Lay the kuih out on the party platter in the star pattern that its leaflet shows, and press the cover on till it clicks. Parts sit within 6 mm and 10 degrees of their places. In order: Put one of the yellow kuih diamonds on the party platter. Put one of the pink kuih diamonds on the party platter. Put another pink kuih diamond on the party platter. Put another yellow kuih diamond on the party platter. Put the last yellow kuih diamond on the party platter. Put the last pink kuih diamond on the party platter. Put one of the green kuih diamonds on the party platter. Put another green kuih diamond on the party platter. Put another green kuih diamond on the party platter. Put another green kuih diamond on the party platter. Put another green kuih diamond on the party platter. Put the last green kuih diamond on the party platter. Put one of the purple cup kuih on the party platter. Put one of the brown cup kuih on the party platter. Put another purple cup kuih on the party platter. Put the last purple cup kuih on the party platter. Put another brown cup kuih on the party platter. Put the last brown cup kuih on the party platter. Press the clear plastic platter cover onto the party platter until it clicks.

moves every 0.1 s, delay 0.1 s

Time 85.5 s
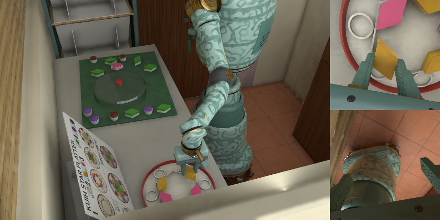C543 R546769677500600500557500582110e608703713 L518750428500600500402500479035e551693493

hold
L502500499
L503500498
L503501497
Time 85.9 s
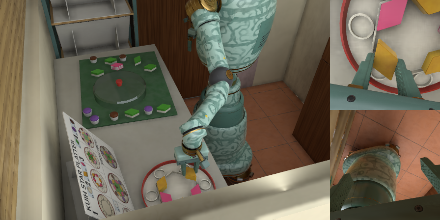C543 R546769677500600500557500582110e608703713 L519750427500600500402500479035e551692493

L502502497
L501504499
L501506500
L501509500
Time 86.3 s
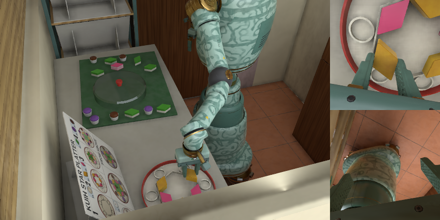C543 R546769677500600500557500582110e608703713 L520753427500600500402500479035e550692493

L500511500
L501512501
L501511501
L501509501
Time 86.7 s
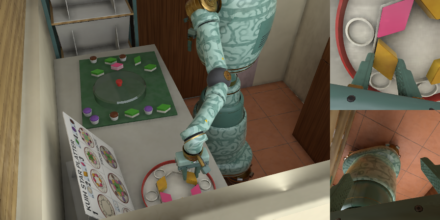C543 R546769677500600500557500582110e608703713 L520758427500600500402500479035e549694493

L501506501
L501503501
hold
hold
L501502500500499500514
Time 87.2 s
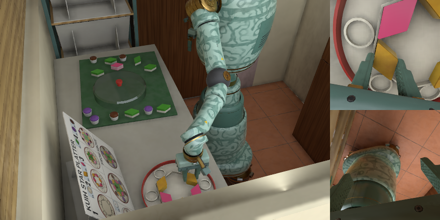C543 R546769677500600500557500582110e608703713 L520759427499600500402499479035e549694493

L501502500500499500506
L501501500500500500500
hold
hold
